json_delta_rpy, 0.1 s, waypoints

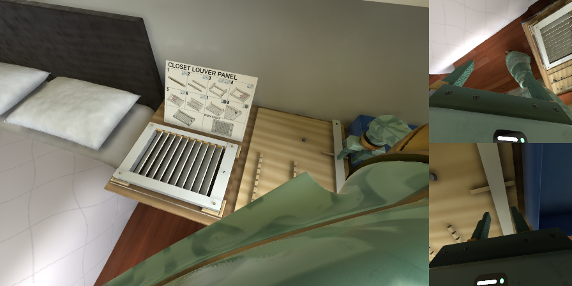R 153 -684 862, 4 -3 -100, -69 -72 -1, 45. L 392 413 1368, 0 0 -100, 0 -100 0, 110. Base. Head -28 56. Camera 88 -34 1515, 49 -26 -83, -47 -88 0

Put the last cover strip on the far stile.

{"right": {"position": {"x": -1.1, "y": -4.4, "z": -15.1}, "rotation": {"roll": -0.5, "pitch": 0.2, "yaw": 0.1}}, "left": {"position": {"x": 0.1, "y": 0.7, "z": -0.6}, "rotation": {"roll": -0.1, "pitch": 0.0, "yaw": 0.0}}, "base": {"forward": 0.2, "left": 0.0, "turn_left": 0.1}, "head": {"pan": 0.4, "tilt": -0.1}}
